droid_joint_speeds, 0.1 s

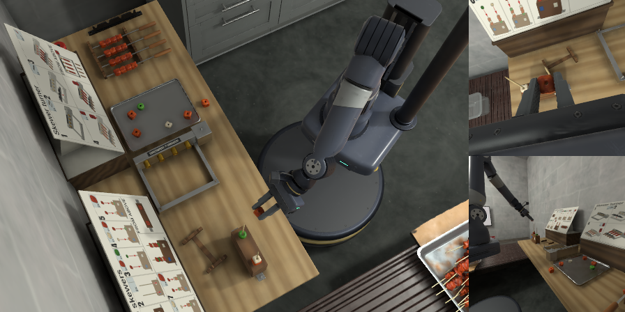R joints -11 18 112 107 -25 96, 525 -5 263, 67 -29 -68, -40 -92 0, 24. Torso joints 525. Base. Camera 904 178 1621, -31 -23 -92, -62 78 2

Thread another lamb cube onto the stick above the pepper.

[0.11, 0.14, -0.21, 0.12, 0.06, -0.21, 0.84, 0.000, 0.000, 0.000, 0.00]
